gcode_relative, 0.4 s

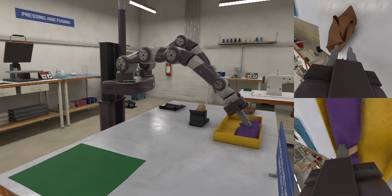R 734 -330 903, 60 -13 -79, -78 17 -61, 0. L 666 56 945, 57 -12 -81, -79 17 -58, 30. Base. Camera 594 -1331 1195, -33 93 -19, 94 33 0

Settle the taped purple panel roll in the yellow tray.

T1 G91 G1 X-1.3 Y0.4 Z2.8
